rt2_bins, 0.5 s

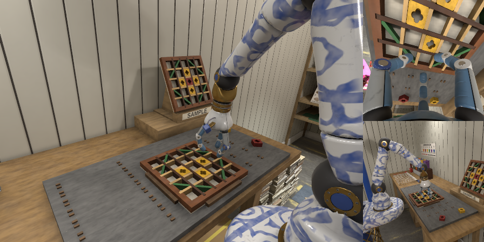R 444 -27 84, 7 2 -100, 100 -6 7, 51, tips 0 -33 146, 29 17 146, -29 16 146. Base. Camera -33 403 452, 78 -48 -39, -51 -86 4

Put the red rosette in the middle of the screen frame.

0 138 34 128 128 135 85 164 128 128 128 128 128 128 128 128 128 128 128 128
